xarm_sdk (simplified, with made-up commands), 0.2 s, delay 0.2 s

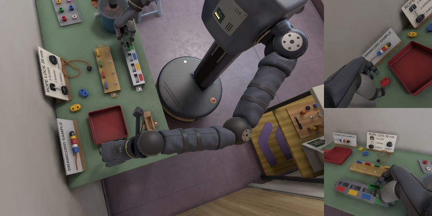R 463 -161 83, 11 55 -83, 94 -33 -9, 1, tips 15 37 124, 16 60 125, 7 46 63, -10 43 56, -22 42 51. L 733 188 70, 7 -1 -100, -91 40 -7, 24, tips 15 -20 125, 15 -74 126, 7 -44 74, -10 -40 66, -22 -39 59. Base. Camera 708 272 812, -28 -16 -95, -82 55 15
right.set_servo_cartesian([463.4, -160.9, 83.3, -173.8, -33.3, 67.5])
right.set_gripper_position(12)
right.move_thumb(14.8, 36.5, 124.2)
right.move_index(16.3, 60.1, 125.1)
right.move_middle(6.8, 45.6, 62.7)
right.move_ring(-10.1, 43.1, 55.7)
right.move_little(-22.0, 41.8, 50.8)
left.set_servo_cartesian([733.0, 188.4, 69.7, -176.2, 0.8, -113.8])
left.set_gripper_position(214)
left.move_thumb(15.2, -19.5, 124.7)
left.move_index(15.1, -73.6, 125.5)
left.move_middle(6.5, -43.6, 73.7)
left.move_ring(-10.1, -40.1, 65.7)
left.move_little(-21.6, -39.0, 59.2)
base.move(0.0, 0.0, 0.0)

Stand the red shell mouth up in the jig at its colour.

right.set_servo_cartesian([455.4, -182.4, 59.9, -180.7, -30.1, 73.5])
right.set_gripper_position(0)
right.move_thumb(15.8, 46.5, 121.2)
right.move_index(17.7, 49.5, 121.7)
right.move_middle(6.8, 44.7, 63.4)
right.move_ring(-10.2, 43.3, 55.6)
right.move_little(-21.6, 41.8, 50.8)
left.set_servo_cartesian([753.0, 199.5, 39.0, -179.9, 0.3, -110.6])
left.set_gripper_position(215)
left.move_thumb(15.3, -18.8, 124.7)
left.move_index(15.0, -73.4, 125.5)
left.move_middle(5.7, -43.6, 73.2)
left.move_ring(-10.2, -40.0, 65.7)
left.move_little(-20.9, -38.3, 58.6)
base.move(-0.1, 0.0, 0.0)
